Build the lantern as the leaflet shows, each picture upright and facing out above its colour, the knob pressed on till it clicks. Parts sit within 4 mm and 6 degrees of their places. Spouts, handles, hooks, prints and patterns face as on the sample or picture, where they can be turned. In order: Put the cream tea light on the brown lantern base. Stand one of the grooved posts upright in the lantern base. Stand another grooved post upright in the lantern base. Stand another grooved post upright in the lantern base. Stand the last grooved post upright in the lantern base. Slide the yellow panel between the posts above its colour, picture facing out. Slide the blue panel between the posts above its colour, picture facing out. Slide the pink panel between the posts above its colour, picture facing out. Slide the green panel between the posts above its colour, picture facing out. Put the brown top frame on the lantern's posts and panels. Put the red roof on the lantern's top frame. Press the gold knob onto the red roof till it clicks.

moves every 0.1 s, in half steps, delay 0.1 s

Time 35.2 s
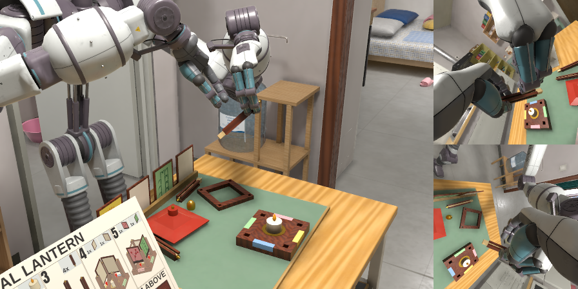C524 R496596539555576466520527594027t521534653i533581655m510581655e366581496 L519601538525590464514533593012t522460653i534429655m511428654e520629671

R467450441511534507500 L523514420503506470500
R464454437511536507500 L525528414503508466500
R462458433511536507500 L527536413501508464500
R462462433510536505500e460474500 L525546418501508464500
R462466431510536505500e460476500 L525556421501508464500
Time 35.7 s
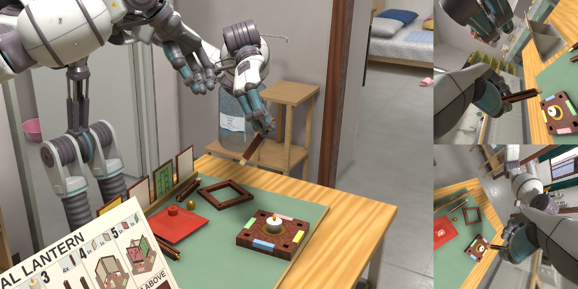C524 R486583522538583459549520585026t521534653i533581655m510581655e358574495 L527606515548580465528524593012t522460653i534429655m511428654e519623658

R460468429510534505500e464480501 L522564426501508464500
R460476427511534507500e466484501 L520576432501508464500
R459476425509536507500 L519580440501510464500
R459480425509536507500 L514588449501510464500
R460486427510534505500 L511586461501508466500
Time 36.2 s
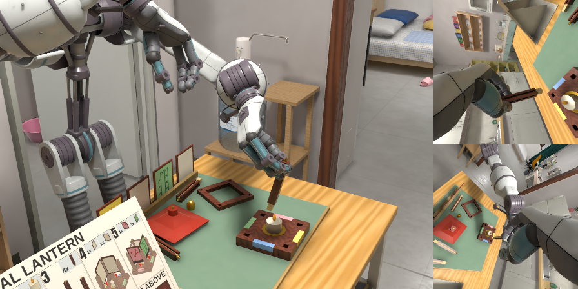C524 R474576502519589458573516566026t521534653i533581655m510581655e348569495 L534624497569561462541510591012t522460653i534429655m511428654e514624649

R460492429510534505500 L506580475502506472500
R462500437508536505500 L503564486500506478500
R471506446508536503500 L501544492499504484500
R481508464510534501500e482494502 L502524498499502492500
R490506479510534501500e488492501 L500510500t506463484m497519490
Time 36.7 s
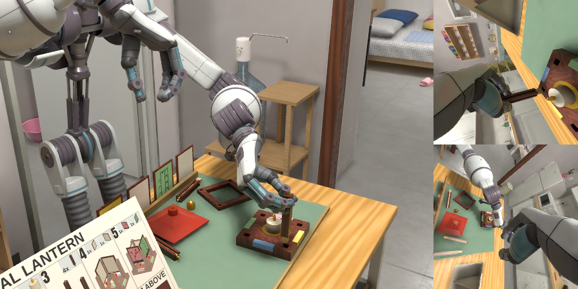C524 R464576485502593464591513540026t521534653i533581655m510581655e341568496 L536640491579546459546500589012t522460653i534429655m511428654e509630647

R495504488508534499500
R500500496508528497500
R502502498506522497500
R502502500504516498500
R500500500502510498500
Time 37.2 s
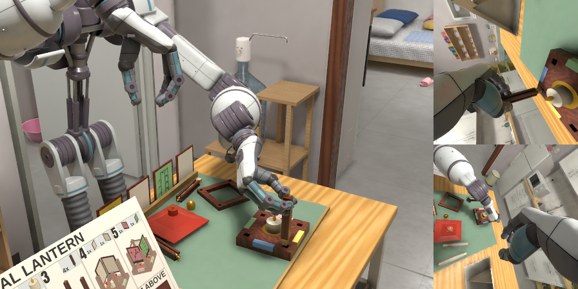C524 R463577483495596472598510516026t521534653i533581655m510581655e339567496 L536641491579545459546500589012t523460653i534429655m512429654e508631647

hold
R500500500500500500500
hold
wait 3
L500500498
hold
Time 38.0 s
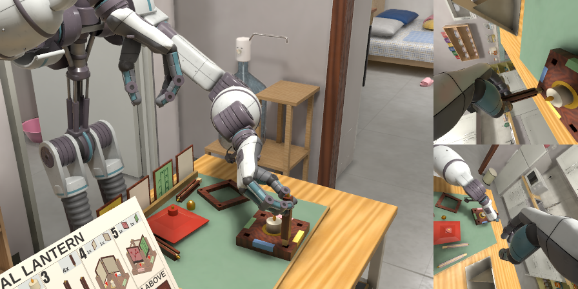C524 R463577483494596473599509513026t521534653i533581655m510581655e339567496 L536641491579546459546500589012t523460653i534429655m512429654e508631647

L502504498500502498500
L502508500
L500508500500500500500
L500504500i497518493m495520490
hold
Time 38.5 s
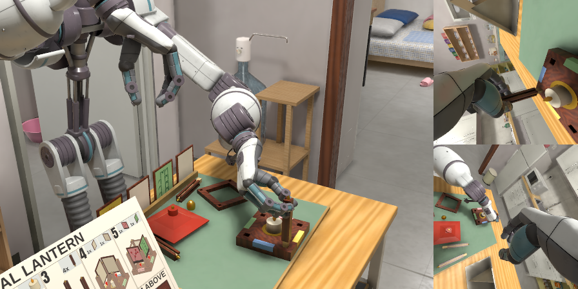C524 R463577483494596473599510513026t521534653i533581655m510581655e339567496 L536642490579545458547500588012t523460653i534429655m512429654e508631647

hold
hold
L500506500
L500508500
L500514500
L500516500
